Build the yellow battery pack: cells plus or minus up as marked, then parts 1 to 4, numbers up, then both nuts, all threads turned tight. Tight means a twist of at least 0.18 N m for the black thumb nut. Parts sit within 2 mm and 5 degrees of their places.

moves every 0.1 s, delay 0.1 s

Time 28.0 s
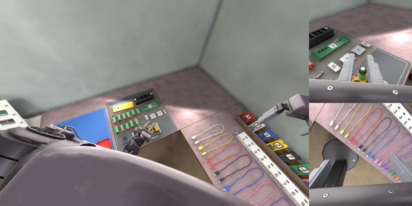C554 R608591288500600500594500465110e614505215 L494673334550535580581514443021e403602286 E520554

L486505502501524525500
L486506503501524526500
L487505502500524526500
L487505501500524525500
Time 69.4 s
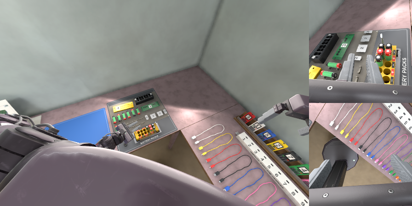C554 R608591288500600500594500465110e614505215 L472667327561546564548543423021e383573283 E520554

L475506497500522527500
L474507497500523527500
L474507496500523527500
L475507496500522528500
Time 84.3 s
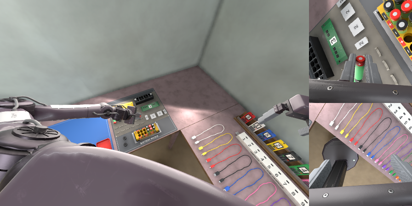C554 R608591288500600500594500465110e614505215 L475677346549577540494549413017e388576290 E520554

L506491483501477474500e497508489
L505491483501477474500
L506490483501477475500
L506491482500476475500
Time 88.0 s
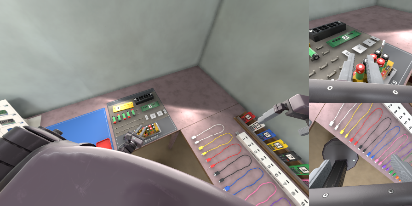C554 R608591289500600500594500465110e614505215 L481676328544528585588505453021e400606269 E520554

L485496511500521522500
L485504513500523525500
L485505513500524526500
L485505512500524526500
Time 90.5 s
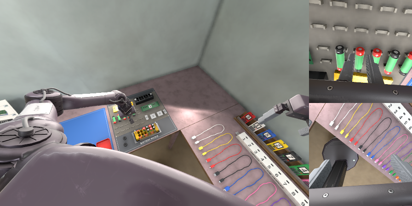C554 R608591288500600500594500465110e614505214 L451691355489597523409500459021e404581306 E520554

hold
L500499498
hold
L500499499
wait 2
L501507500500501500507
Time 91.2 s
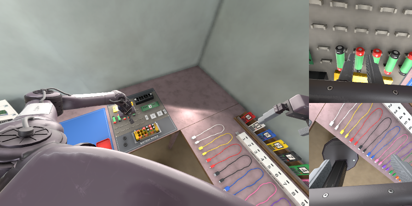C554 R608591288500600500594500465110e614505214 L451691355489597523409500459021e404581306 E520554

L501514500
L500516499
L500513499
L500507499
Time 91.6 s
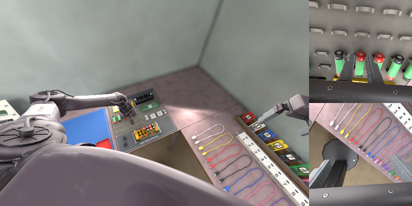C554 R608591288500600500594500465110e614505214 L451696356490597523408500460021e406584306 E520554

hold
L499499499501500500500
hold
hold
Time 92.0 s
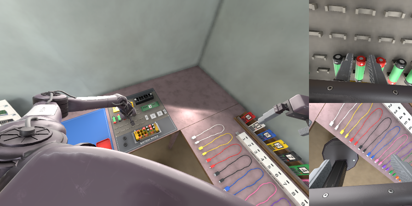C554 R608591288500600500594500465110e614505214 L451698355490597524408500460028e406585306 E520554

hold
L500499499500500500493
hold
hold
hold
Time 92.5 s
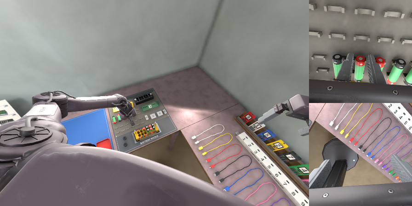C554 R608591288500600500594500465110e614505214 L451698355490597524408500460021e406585306 E520554

L500500499500500500493
hold
L500500499500500500493
hold
L500493499
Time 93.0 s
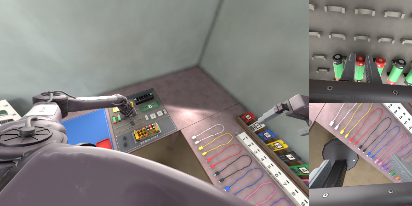C554 R608591288500600500594500465110e614505215 L451698355489597524408500460017e406585306 E520554

L500482499
L503471497500496495500
L507464491500488487500
L511467486501482480500
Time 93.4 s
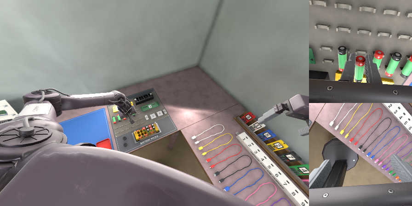C554 R608591288500600500594500465110e614505214 L452689354494597523411505455017e403581305 E520554

L514478484501478476500
L515485484501476474500
L515487484501476474500
L516487483501477474500
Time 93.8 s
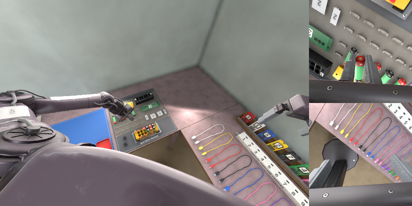C554 R608591288500600500594500465110e614505215 L459679348521594527438534429017e391573297 E520554

L516487483501477474500
L516487483501476474500
L516487483501476473500
L516487483501476473500
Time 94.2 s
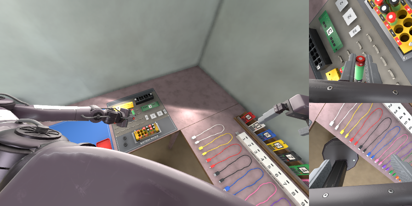C554 R608591288500600500594500465110e614505215 L467673340546578542492551414017e383567288 E520554

L516487483501476474500
L516486484502476474500
L516486484502476474500
L515486484501476474500
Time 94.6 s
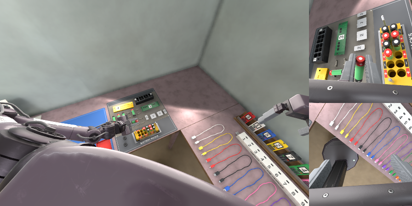C554 R608591288500600500594500465110e614505215 L474667333555557561542544421017e384573284 E520554

L515486484501476474500e513538490
L516486484502476474500e518544487
L516486484502475474500
L514492485501477476500
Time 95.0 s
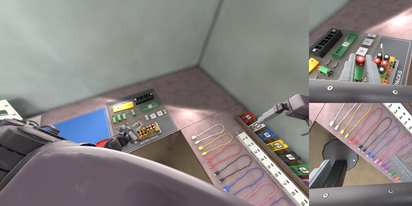C554 R608591288500600500594500465110e614505215 L480662326549538578577523441017e388586280 E520554

L512502488501480480500e528544469
L509514492501486486500e525536466
L504525498e519524473
L501527501500499498500
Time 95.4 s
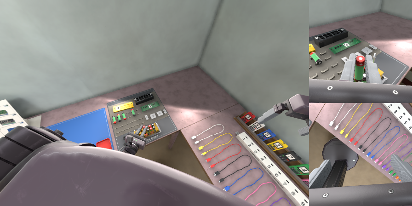C554 R608591289500600500594500465110e614504215 L484666322536526590593500463017e399605267 E520554

L500522501
L499514501
hold
hold
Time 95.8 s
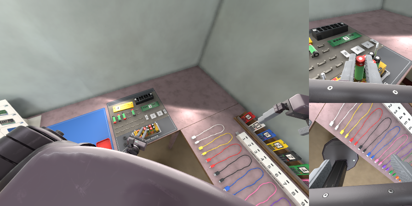C554 R608591289500600500594500465110e614504215 L485674323536526590593500463017e403609263 E520554

L500499499
hold
L499501500
L499505500500500501500
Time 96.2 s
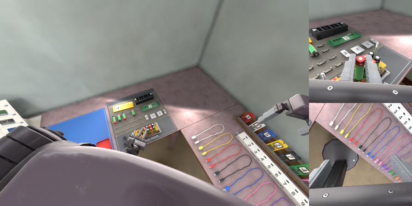C554 R608591289500600500594500465110e614504215 L485674323536526590593500463017e403609263 E520554

L499509500
L499514499
L500516499
L499514500
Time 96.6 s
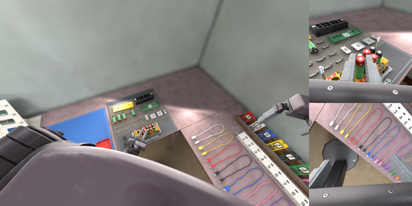C554 R608591289500600500594500465110e614504215 L485679323536526590593501463017e405611262 E520554

L499510500
L499505499
hold
hold
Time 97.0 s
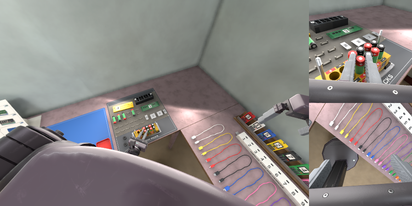C554 R608591289500600500594500465110e614504215 L485683323536526590593500463017e408613261 E520554

hold
hold
hold
L499500499
hold
hold
L499500499500500500510
L499500499500500500504
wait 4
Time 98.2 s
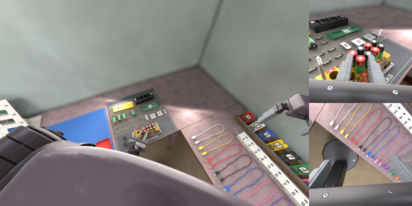C554 R608591289500600500594500465110e614504215 L485683323536526590593500463027e408613261 E520554

hold
hold
hold
hold
L499493499
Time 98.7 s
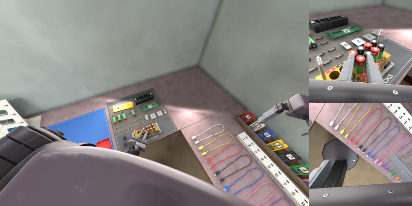C554 R608591289500600500594500465110e614504215 L485683323536526590593501463021e408613261 E520554

L498482497
L496477499500504504500
L493478505500511512500
L490485511500517519500
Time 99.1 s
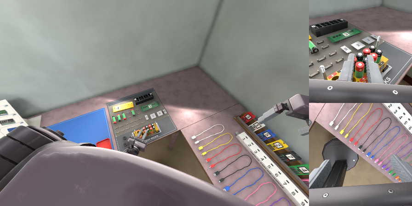C554 R608591289500600500594500465110e614504215 L484677323537527589592503461021e403609263 E520554

L488496515500522523500
L488504517499524525500
L488506518499524526500
L489506517499524526500
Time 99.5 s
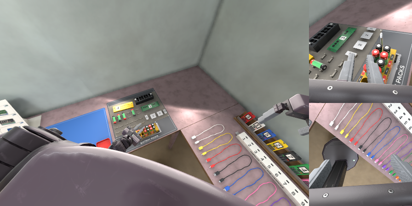C554 R608591289500600500594500465110e614504215 L480674329551543575570530435021e391593276 E520554

L489505517499524525500
L489505517499524525500
L488505517499524526500
L488505516499524526500
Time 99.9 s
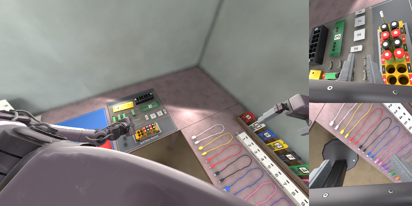C554 R608591288500600500594500465110e614505215 L474677338553567553519551416021e386576286 E520554

L488506516499524526500
L488506516498524526500e510498519
L488505516498524527500
L489505516499524527500
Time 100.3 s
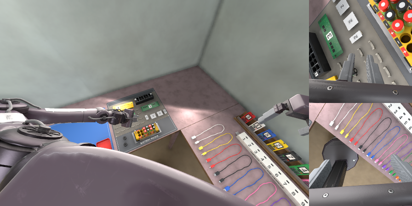C554 R608591288500600500594500465110e614505215 L470680345541584537474549417021e388574291 E520554

L489506516499523526500
L489506516499523526500
L488505515498524526500
L489508514499522525500
